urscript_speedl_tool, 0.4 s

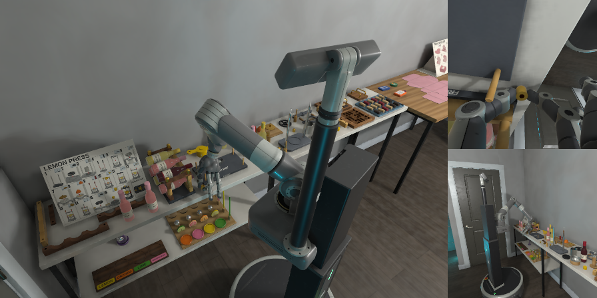R -125 1076 1056, -30 91 -30, 66 -3 -75, 13, tips 0 -21 175, 30 103 172, 0 15 176, -30 104 172. Base. Camera 1906, -1 62 79, 100 1 0

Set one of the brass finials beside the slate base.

speedl(in_tool([-0.009, 0.001, -0.019, 0.00, 0.00, 0.00]), a=5)
rq_move(255)
set_thumb([0.000, -0.020, 0.009])
set_index([0.000, -0.013, 0.006])
set_middle([0.000, 0.030, 0.016])
set_ring([0.000, 0.000, 0.000])
set_base([0.000, 0.000, 0.000])
